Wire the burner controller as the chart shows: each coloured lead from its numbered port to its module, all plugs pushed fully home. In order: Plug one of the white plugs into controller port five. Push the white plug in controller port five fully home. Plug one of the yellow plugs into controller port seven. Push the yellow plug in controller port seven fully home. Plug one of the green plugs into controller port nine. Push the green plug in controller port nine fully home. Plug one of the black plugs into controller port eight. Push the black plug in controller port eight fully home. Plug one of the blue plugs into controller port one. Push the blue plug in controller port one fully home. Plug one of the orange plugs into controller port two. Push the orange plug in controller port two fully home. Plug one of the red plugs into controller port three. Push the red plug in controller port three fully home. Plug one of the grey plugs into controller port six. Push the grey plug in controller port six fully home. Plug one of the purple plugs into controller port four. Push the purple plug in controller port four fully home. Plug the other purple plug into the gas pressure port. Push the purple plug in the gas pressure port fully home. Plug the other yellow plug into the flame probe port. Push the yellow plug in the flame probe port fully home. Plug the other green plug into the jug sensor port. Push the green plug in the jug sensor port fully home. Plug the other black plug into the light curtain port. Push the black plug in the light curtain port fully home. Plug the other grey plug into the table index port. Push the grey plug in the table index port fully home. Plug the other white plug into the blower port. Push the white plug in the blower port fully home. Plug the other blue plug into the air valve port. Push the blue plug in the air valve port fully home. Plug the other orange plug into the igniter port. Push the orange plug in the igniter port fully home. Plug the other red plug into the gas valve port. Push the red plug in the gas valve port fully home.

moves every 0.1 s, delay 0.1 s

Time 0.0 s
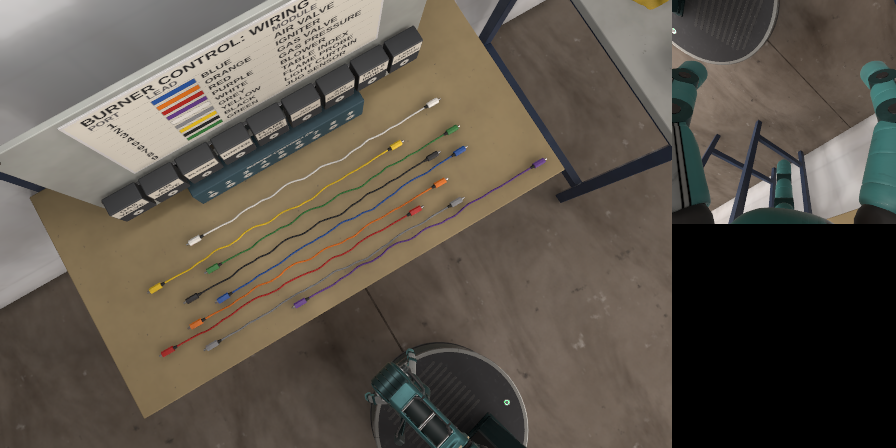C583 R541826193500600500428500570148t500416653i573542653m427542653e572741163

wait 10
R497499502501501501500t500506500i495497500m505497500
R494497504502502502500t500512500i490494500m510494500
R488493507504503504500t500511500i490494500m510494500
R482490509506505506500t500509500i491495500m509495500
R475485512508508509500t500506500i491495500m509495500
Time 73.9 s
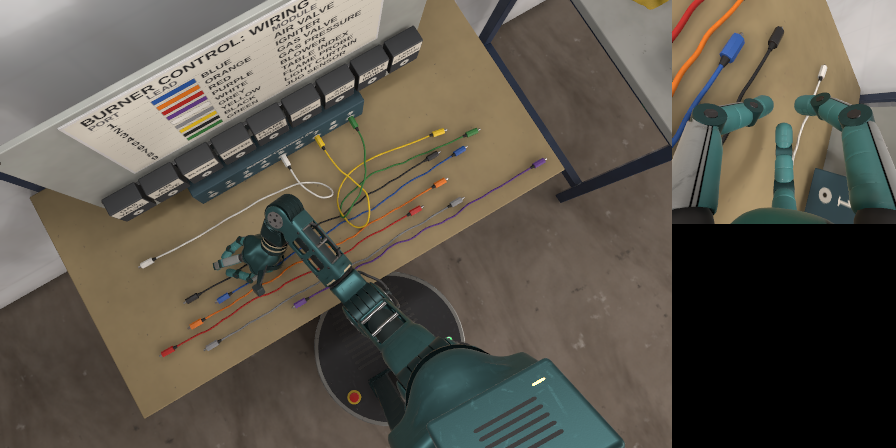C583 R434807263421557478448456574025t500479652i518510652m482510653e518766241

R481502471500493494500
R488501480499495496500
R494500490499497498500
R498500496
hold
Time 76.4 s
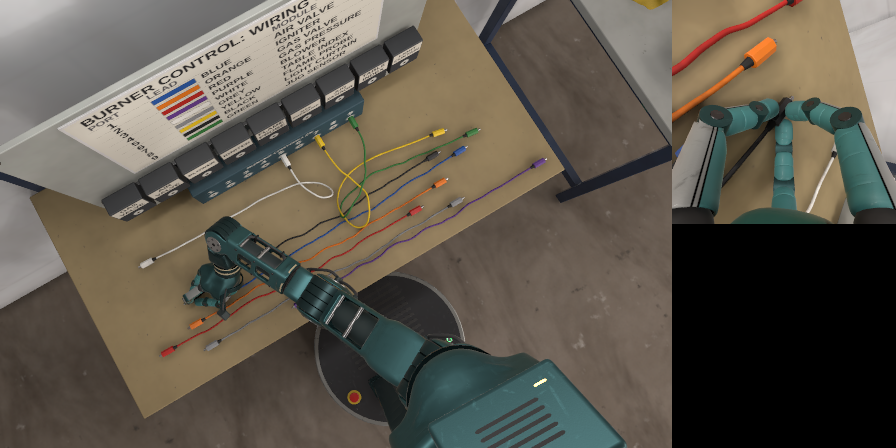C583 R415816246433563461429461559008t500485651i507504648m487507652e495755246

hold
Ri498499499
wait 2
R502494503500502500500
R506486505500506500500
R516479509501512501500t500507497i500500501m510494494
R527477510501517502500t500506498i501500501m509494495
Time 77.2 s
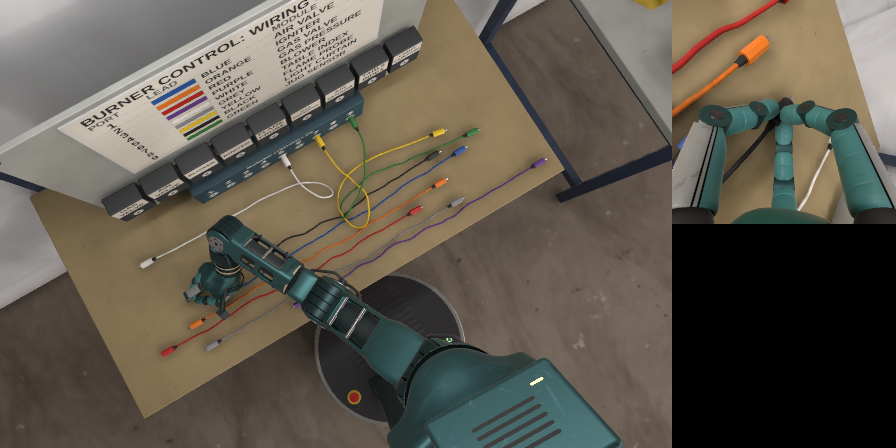C583 R416813248431563465432461563006t500485651i504503647m487507651e497757244

R538475508500521502500t500507497i499499500m511493494
R545472505499522503500t500509496i498498498m512493494
R551469500499523503500
R553466497499523502500
R555465494499522501500m512492493
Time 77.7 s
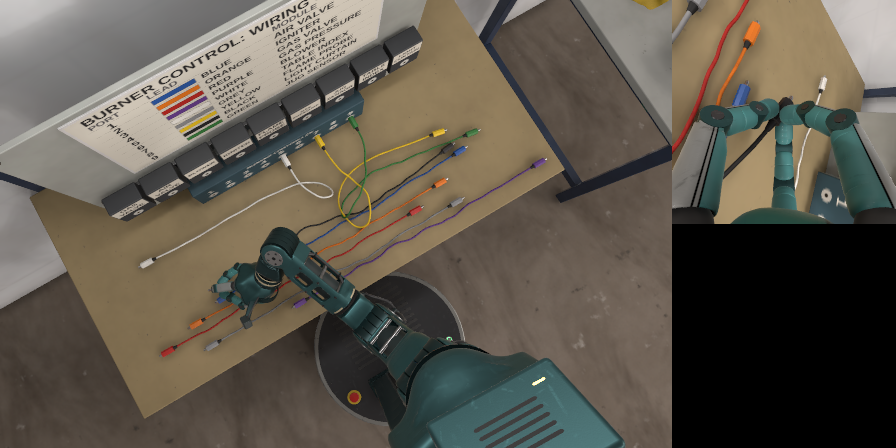C583 R437799251421561493462459583006t500485651i504502646m487507652e523769231

R555466494499522501500
R555471500499524499500
R552478510500526497500
R546489526501526497500
R540499541501525497500i499499500m511492493
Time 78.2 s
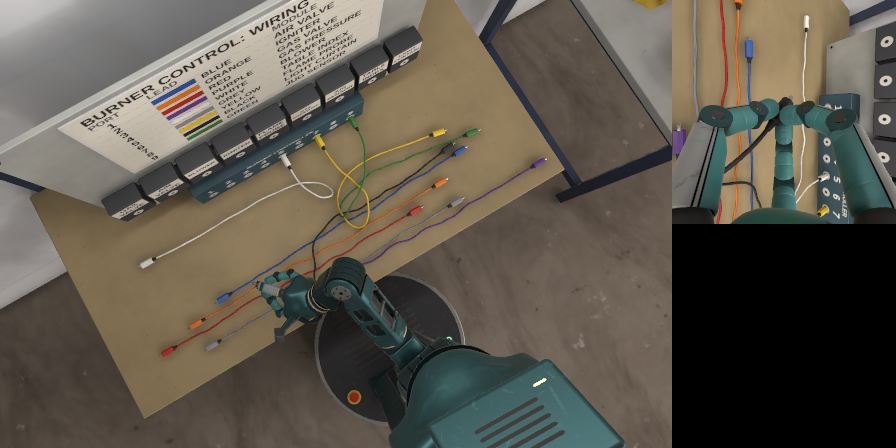C583 R465784254426562525498460591006t500485651i504502646m487507652e544771212

R537505551502523498500m511492493
R536506553503520499500m511492493
R539505551504518501500m511492493
R543503547504517501500m511492493
R548500542505517501500i500499499m511491493
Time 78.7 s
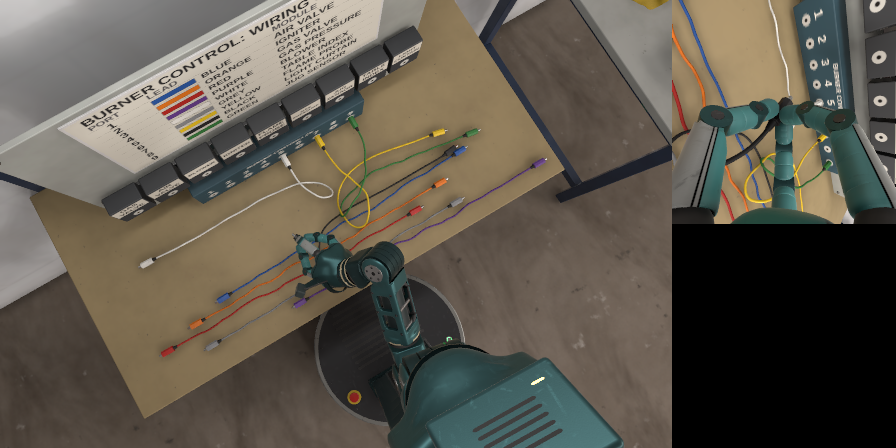C583 R484786280440561552529456585006t500485651i504502647m487507652e542770207

R551498539506517500500i500499499m511491493
R547503542504517500500i500499499m511491493
R539511547502515501500i500499500m511491494
R527520554499511501500i500498500m511491493
R516525557497508501500i500498500m511491493
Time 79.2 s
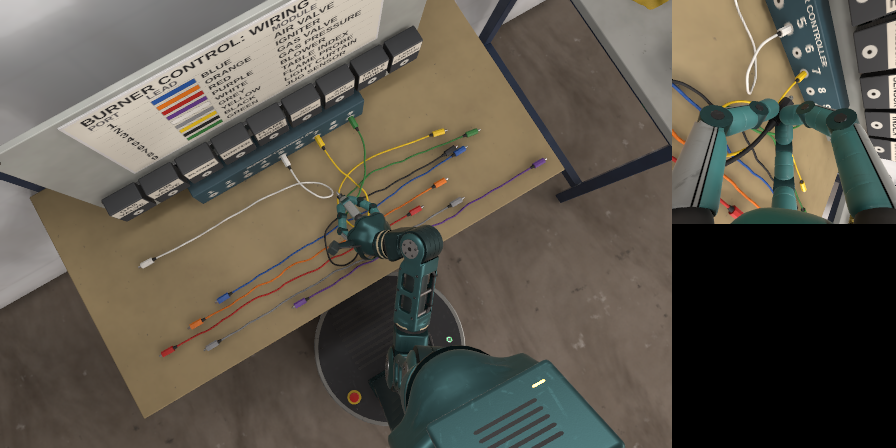C583 R507788302455556569551453572006t500485651i504502646m487507652e538771212

R506527559496505501500i500498500m511491493
R499527558495504501500i500498500m511491493
R493525554495503501500i500498500m511491493
R490522548495502500500i500498499m511491493
R490518537i500498499m510490493
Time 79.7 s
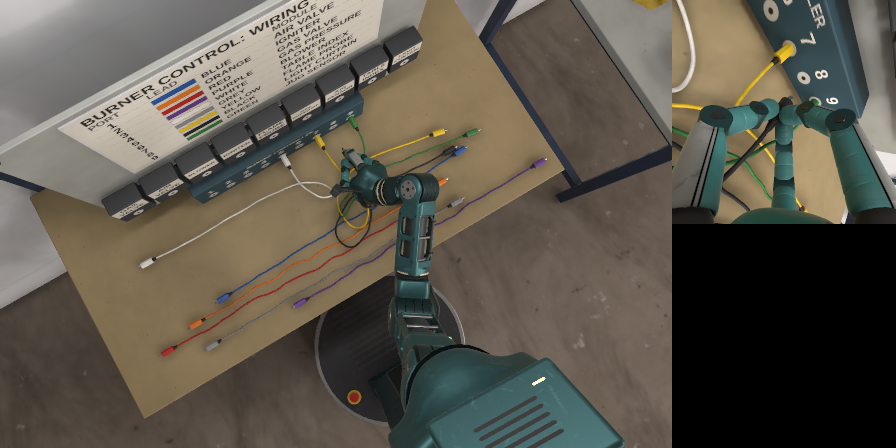C583 R508802331459561568558460571006t500485651i504502647m487507652e539769237

R491515526498501500500i500498499m510490493
R494509513i500498500m510490493
R497503504i500498500m510490493
Rt500508496i502499500m509491494
Rt500506497i504501502m506493496
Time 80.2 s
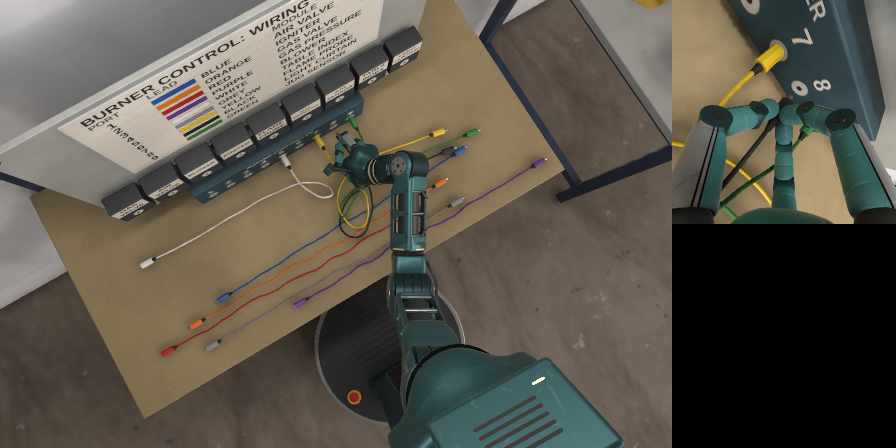C583 R505807340460563567558461572006t500485651i504502647m488507652e538766249

Ri504501502m506493496
Rt500504499i505503503m504495498
Rt500504498i502501501m504494497
R499500502500501500500t500505498m505494497
R497500505501502500500m505494497
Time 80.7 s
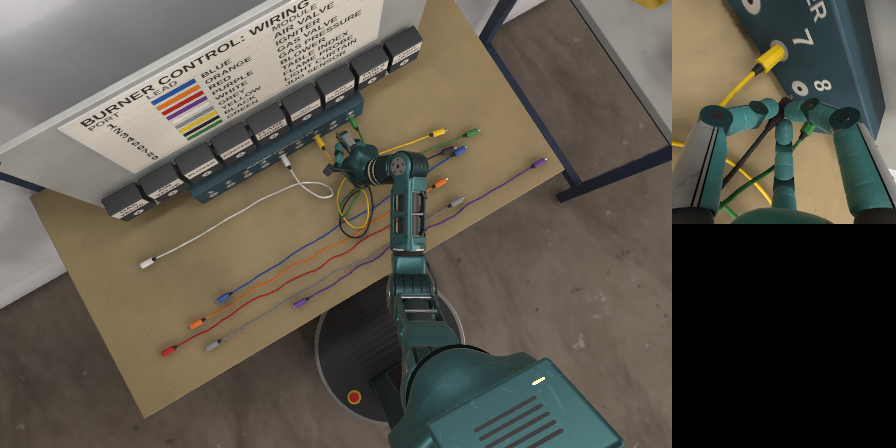C583 R504807340460563567558461571010t500485652i508505649m487508652e538766248

R496499507501502500500m505494497
R496500507501502500500m505494497
R497500506501501501500m505494497
R497500504501500501500m505494497
R498500503503500502500m505494497
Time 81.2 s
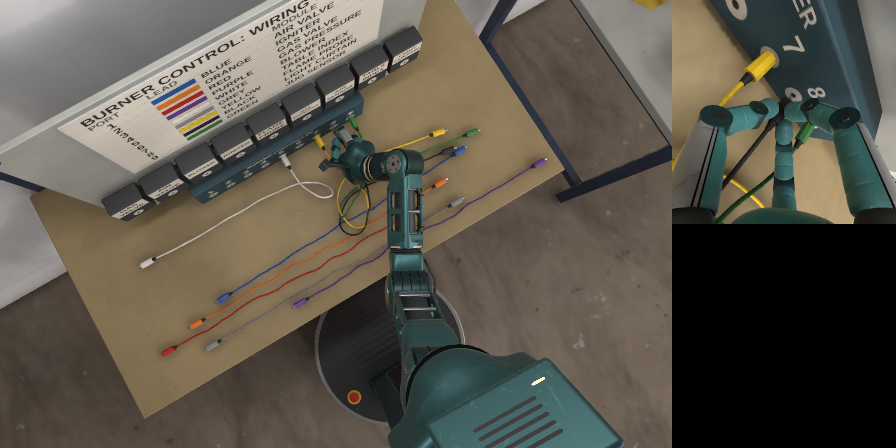C583 R503807343461562569561461569010t500485652i508505649m487508652e537765250

R499501502505499503500m505494497
R499501501507499504500m505494497
R499501502507499504500t500506497i499499499m506493496
R499501502505499503500t500507497i497498499m507492495
R499500503t500508496i496498498m509491494
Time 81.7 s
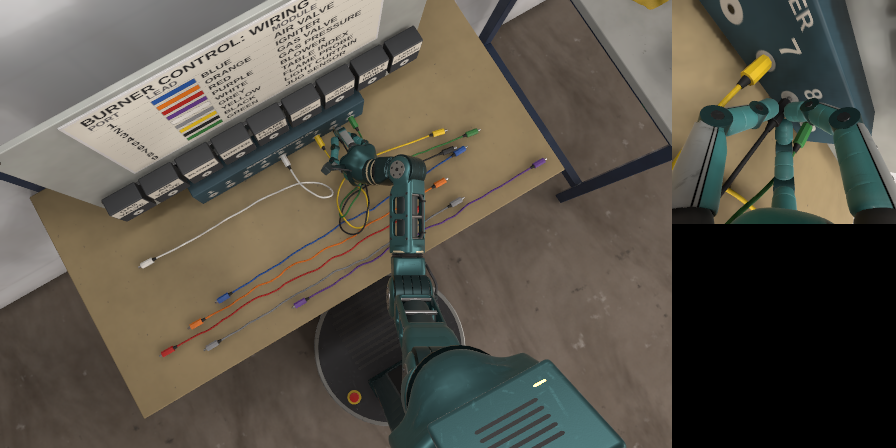C583 R502807344457553573562458566009t500485651i508505649m487507652e538766248

R498500504t500509495i495497497m510490493
R497499505t500510495i495497497m511489493
R496499505t500511495i495497497m513488492
R496499506501500500500m512488492
R496500506i497498498m512488492
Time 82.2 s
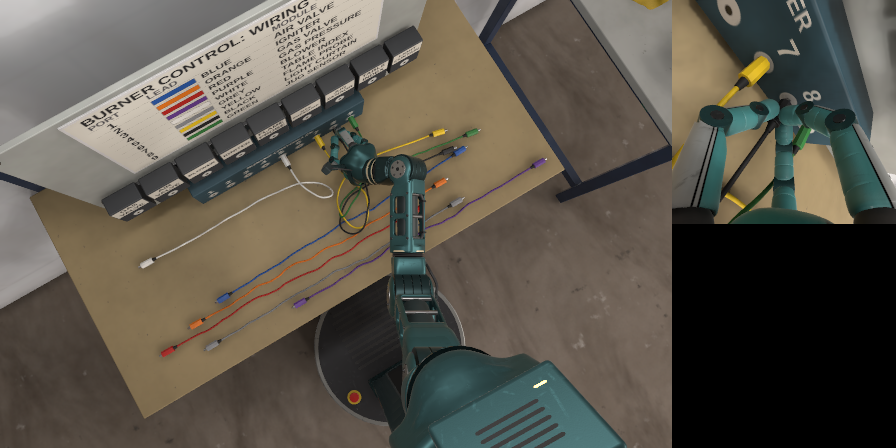C583 R502807345457552574562458566005t500486651i503502646m487507651e538766248

Rm512488492
Rm512488492
Rm512488492
Rt500509496i498499499m511490494
R499500503t500504498i499499499m505496497
R500500500t500499500i501500500m499500500
R500501499503500501500t500499500i501501500
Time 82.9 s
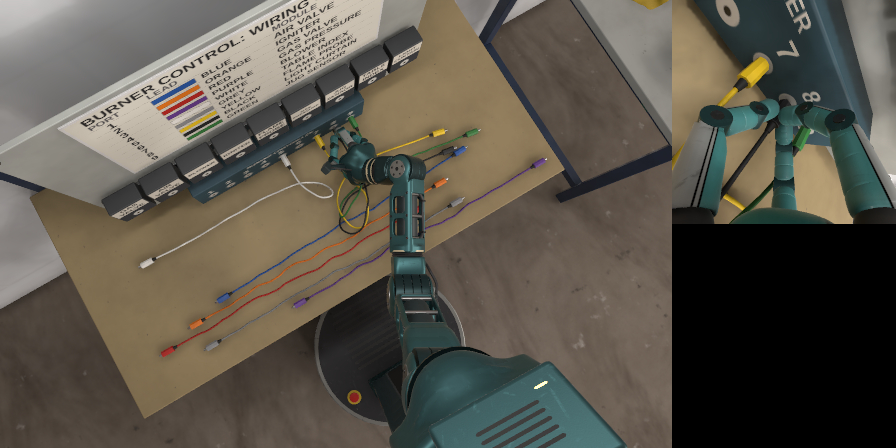C583 R502807345457552574562458566005t500485651i503502646m487507652e538766248

R501501498505500503500t500498500i502501501m499501500
R501501498507499504500t500498500i503502501m499501500
R501501498508499505500t500497500i504502501m497501500
R501503498507500504500
R502505497506500503500t500499500i504503501m498501500
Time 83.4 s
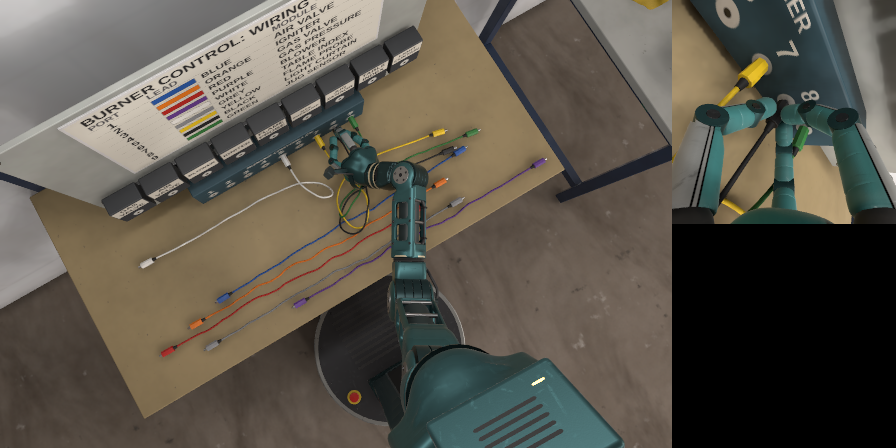C583 R502807344454542578564455563012t500482651i506503647m485509652e538767245

R501506498505500503500t500498500i507504503m497502500
R501507497505500503500t500497501i509505504
Ri508505504m496502501
Rt500497502
Ri503502502
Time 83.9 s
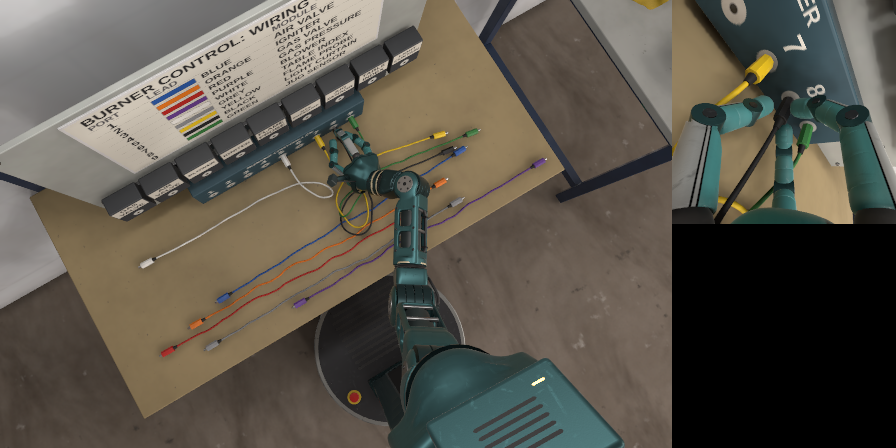C583 R502810343452533581566453558023t500479652i515509651m482510652e539768243

R500501500i502501501m498501501
Rt500499500
Rt500503499i499499500m500500501
R500502500t500507499i496498500m504497500
R500503499m505497499
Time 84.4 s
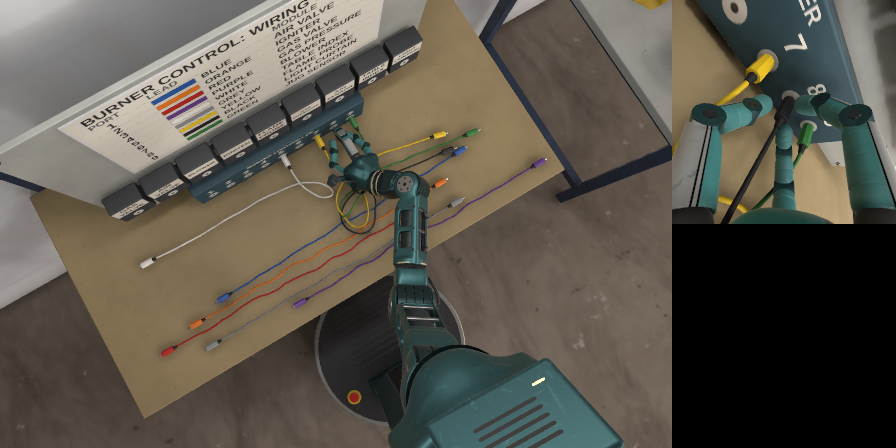C583 R502810343452533581566453558026t500479653i518510652m481511653e539768243

R500503500t500505500i496498500m506497499
Rt500504500i496498500m505497500
Rt500504500i496498500
Rt500505500i501500500m502499500
Rt500507497i490494495m510494495
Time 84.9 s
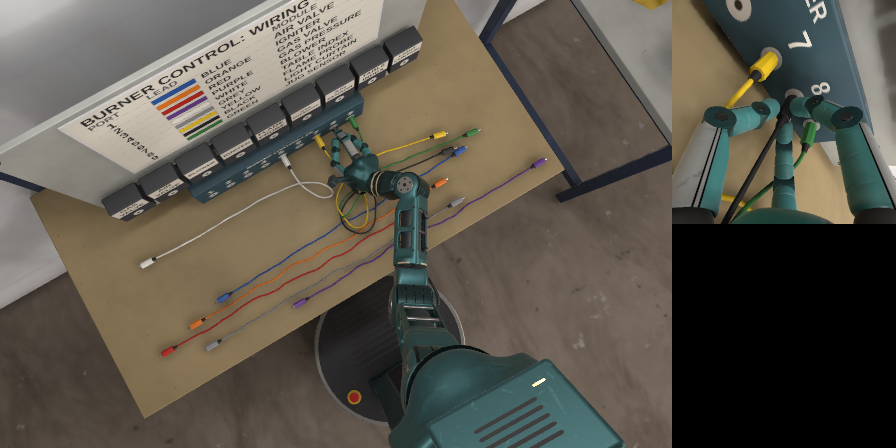C583 R503811343452533581566453558013t500486653i514508653m487508653e539768243

Rt500517491i478487486m522488486
Rt500520488i473485482m526485482
Rt500518490i476486484m524486484
Rt500520488i473485481m526485481
Rt500522486i471483478m528484478
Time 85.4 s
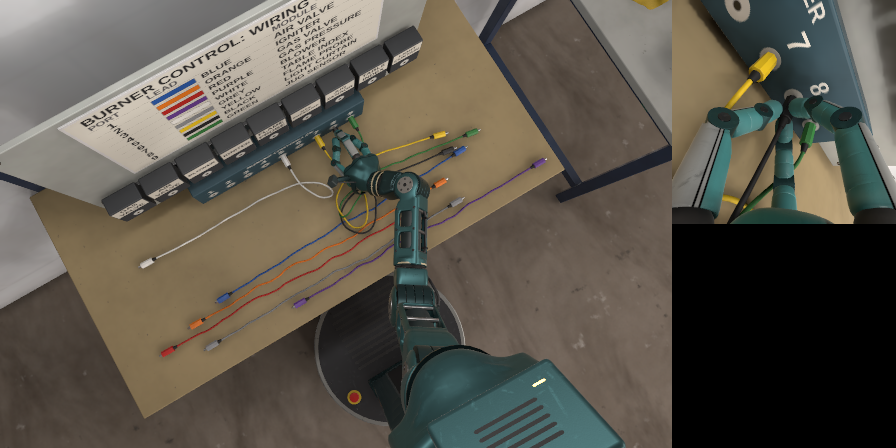C583 R503810343452533581566453558009t500489652i513507652m489506652e539768243

Rt500523485i470482477m529483477
R499501502500499500500
R498501503501498500500t500522486
R497501505
R496501507500499500500
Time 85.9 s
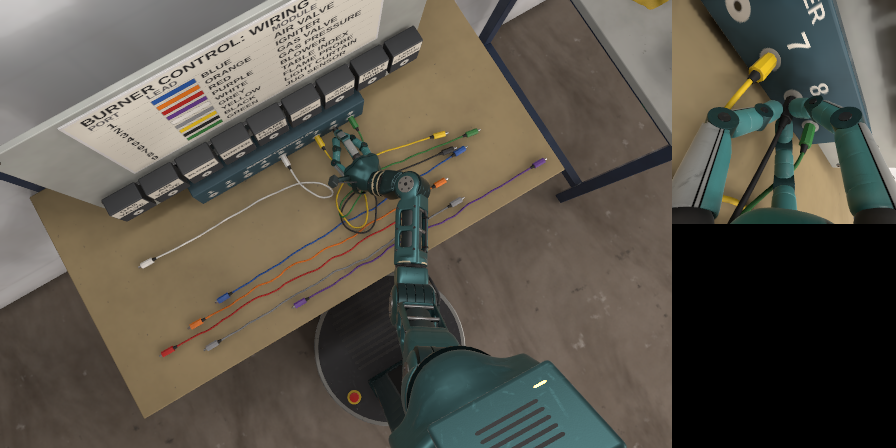C583 R502810343451532581565452559008t500489652i513507652m489506652e539768243

R495501509
R494501511
R493501512
R493501513
R494501511
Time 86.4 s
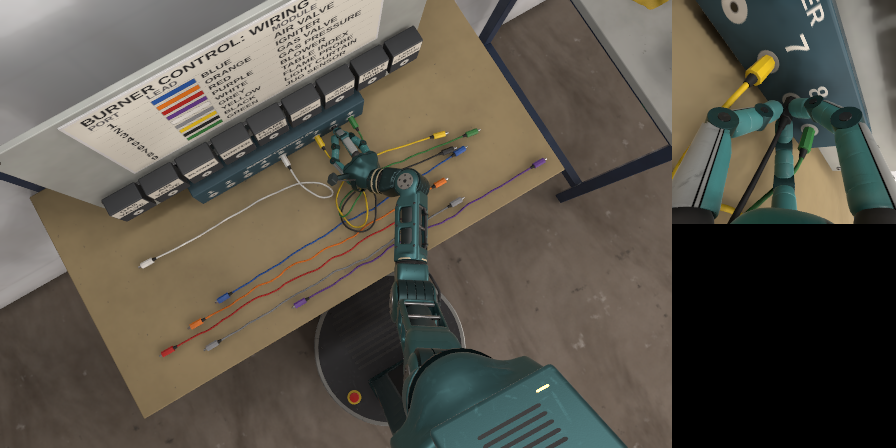C583 R502810345450532580565453559008t500490651i513507652m490506651e539767246

hold
R497501506
R500501500
R501501499
R501501499
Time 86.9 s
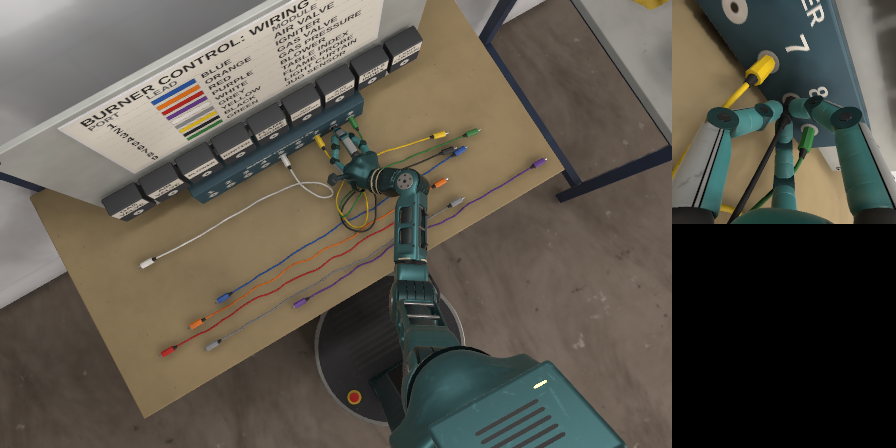C583 R502810345450532581565452559008t500490651i513507652m490506652e539767245

hold
hold
Rt500521487i471483479m527485479
R501501498t500511493i482489488m516490489
Rt500497499i497498498m501500498
R502502497t500490501i505503500m493504501
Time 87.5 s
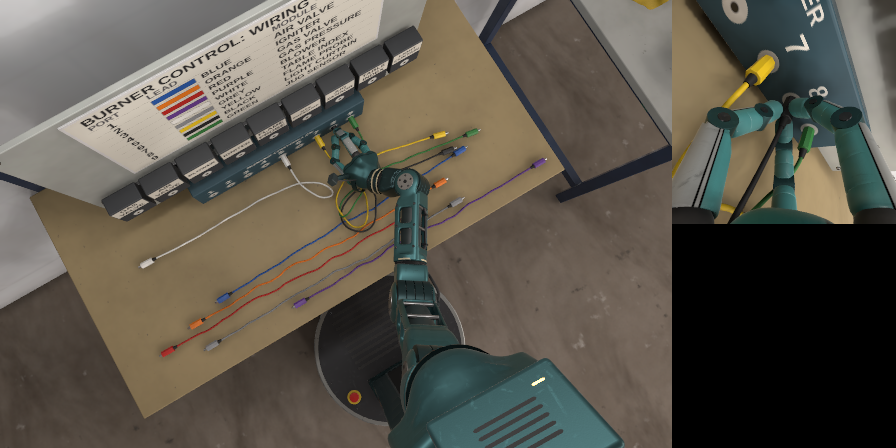C583 R502810345450532581565452559008t500489652i513507652m489506652e539767244

R503502495t500490501i506503500m492505501
R503501494t500491501i505503500m492504501
Rt500494501m494503501
Ri500500501m496502500
Ri499500500
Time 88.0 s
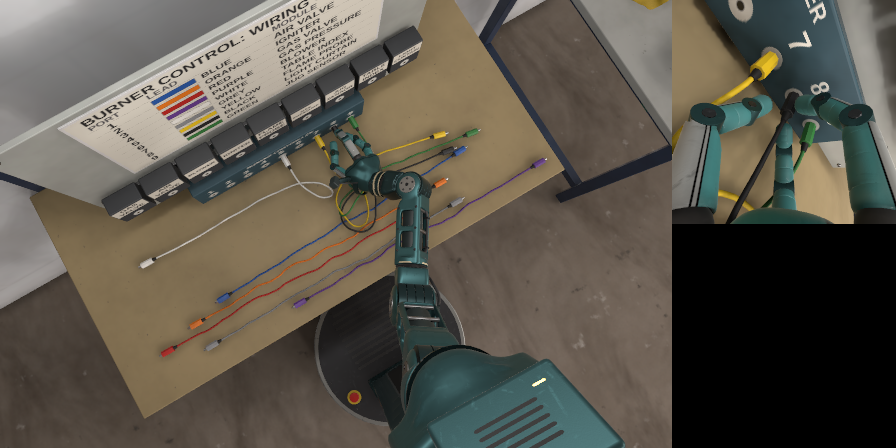C583 R503810343450532580565453559027t500477652i519511652m481511652e539768243

Rt500500501
R501498499t500501500
R503489494m499500501
R506477489499500500500t500502499m500500501
R507461485497500499500
